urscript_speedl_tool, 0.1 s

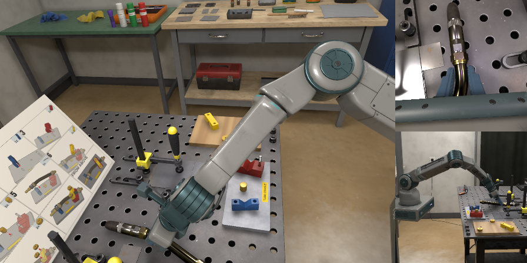R -159 605 360, -52 84 18, 33 0 94, 22. Base. Camera 626, -5 62 78, 100 8 0

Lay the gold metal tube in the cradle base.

speedl(in_tool([0.030, 0.000, -0.054, 0.00, 0.00, 0.00]), a=5)
rq_move(254)
set_base([0.000, 0.000, 0.00])
